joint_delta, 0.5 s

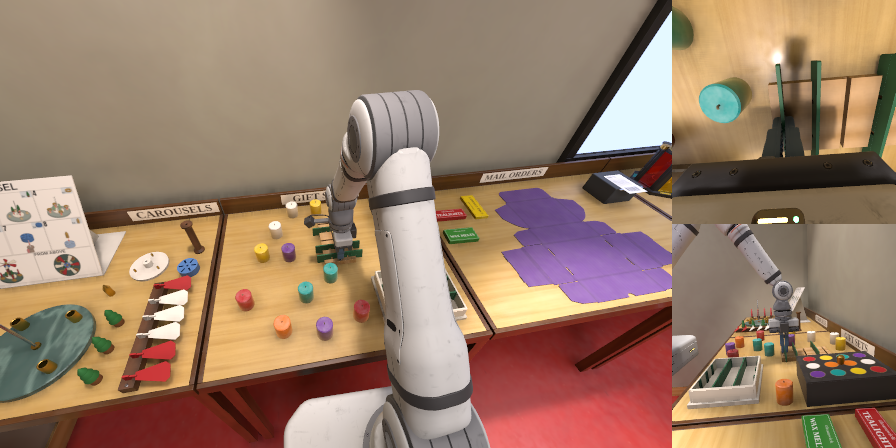R joints -5 36 110 0 35 -87, 561 48 34, -1 0 -100, 100 4 -1, 3. Torso joints 489. Base. Camera 5 139 705, 71 -10 -69, -14 -99 0

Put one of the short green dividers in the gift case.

R519431537507524580497 B500500500
